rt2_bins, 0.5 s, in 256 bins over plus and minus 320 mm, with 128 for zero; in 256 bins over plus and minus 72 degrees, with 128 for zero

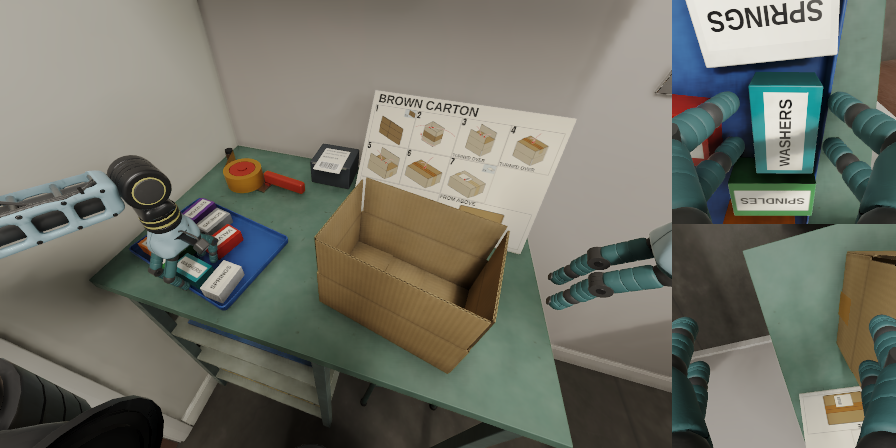R 353 -229 239, 0 0 -100, 23 97 0, 112, tips 18 -66 131, 19 66 131, -19 66 131, -19 -66 131. L 358 418 36, -1 0 -100, -99 17 1, 59, tips 19 37 131, 19 -38 131, -19 -38 131, -19 38 131. Base. Head 18 46. Camera 129 26 514, 66 22 -71, 31 -95 0

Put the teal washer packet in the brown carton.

0 128 128 128 128 128 128 0 128 128 128 128 128 128 128 128 128 128 128 128 128 128 128 128 128 128 145 128 126 128 128 130 128 128 130 128 128 126 128 128 128 128 128 128
